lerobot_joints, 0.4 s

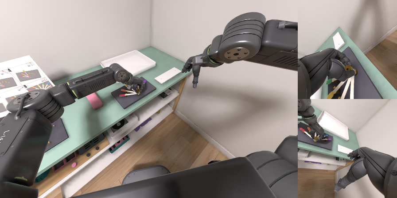R joints 144 70 -120 135 83 -76 64, 420 -240 1074, 0 0 -100, 100 0 0, 81, tips 13 -10 103, 18 89 104, 3 90 105, -11 90 102, -24 88 86. L joints 80 21 -88 80 81 -50 0, 577 -35 879, 0 0 -100, -52 86 0, 15, tips 17 -24 104, 20 -50 104, 7 -54 105, -8 -36 47, -18 -35 43. Torso joints 668. Base. Camera 128 -17 1334, 63 -12 -77, -18 -98 0
{"right_j1.pos": 143.8, "right_j2.pos": 70.4, "right_j3.pos": -120.5, "right_j4.pos": 135.1, "right_j5.pos": 83.4, "right_j6.pos": -75.7, "right_j7.pos": 64.1, "right_grip.pos": 100, "right_thumb_x.pos": 12.5, "right_thumb_y.pos": -10.4, "right_thumb_z.pos": 103.3, "right_index_x.pos": 17.7, "right_index_y.pos": 89.0, "right_index_z.pos": 104.3, "right_middle_x.pos": 3.3, "right_middle_y.pos": 89.6, "right_middle_z.pos": 105.3, "right_ring_x.pos": -10.5, "right_ring_y.pos": 89.9, "right_ring_z.pos": 102.2, "right_little_x.pos": -23.7, "right_little_y.pos": 87.8, "right_little_z.pos": 85.8, "left_j1.pos": 79.6, "left_j2.pos": 20.6, "left_j3.pos": -87.6, "left_j4.pos": 79.8, "left_j5.pos": 80.5, "left_j6.pos": -50.1, "left_j7.pos": 0.4, "left_grip.pos": 18, "left_thumb_x.pos": 16.6, "left_thumb_y.pos": -24.4, "left_thumb_z.pos": 103.9, "left_index_x.pos": 20.3, "left_index_y.pos": -49.6, "left_index_z.pos": 104.1, "left_middle_x.pos": 7.2, "left_middle_y.pos": -53.8, "left_middle_z.pos": 104.8, "left_ring_x.pos": -8.5, "left_ring_y.pos": -35.8, "left_ring_z.pos": 46.9, "left_little_x.pos": -18.3, "left_little_y.pos": -35.0, "left_little_z.pos": 43.0, "t1.pos": 668.5, "forward.pos": 0.0, "left.pos": 0.0, "turn_left.pos": 0.0}

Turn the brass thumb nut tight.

{"right_j1.pos": 143.5, "right_j2.pos": 70.1, "right_j3.pos": -120.6, "right_j4.pos": 134.8, "right_j5.pos": 83.3, "right_j6.pos": -75.5, "right_j7.pos": 64.1, "right_grip.pos": 100, "right_thumb_x.pos": 12.5, "right_thumb_y.pos": -10.3, "right_thumb_z.pos": 103.3, "right_index_x.pos": 17.8, "right_index_y.pos": 89.0, "right_index_z.pos": 104.3, "right_middle_x.pos": 3.3, "right_middle_y.pos": 89.6, "right_middle_z.pos": 105.3, "right_ring_x.pos": -10.6, "right_ring_y.pos": 89.9, "right_ring_z.pos": 102.2, "right_little_x.pos": -23.7, "right_little_y.pos": 87.8, "right_little_z.pos": 85.8, "left_j1.pos": 79.8, "left_j2.pos": 20.7, "left_j3.pos": -87.9, "left_j4.pos": 80.1, "left_j5.pos": 78.4, "left_j6.pos": -49.9, "left_j7.pos": 4.3, "left_grip.pos": 1, "left_thumb_x.pos": 8.4, "left_thumb_y.pos": -54.7, "left_thumb_z.pos": 89.0, "left_index_x.pos": 17.5, "left_index_y.pos": -39.3, "left_index_z.pos": 99.8, "left_middle_x.pos": 5.0, "left_middle_y.pos": -38.8, "left_middle_z.pos": 97.6, "left_ring_x.pos": -8.6, "left_ring_y.pos": -36.0, "left_ring_z.pos": 46.7, "left_little_x.pos": -17.7, "left_little_y.pos": -34.2, "left_little_z.pos": 43.8, "t1.pos": 668.6, "forward.pos": 0.1, "left.pos": 0.1, "turn_left.pos": 0.0}
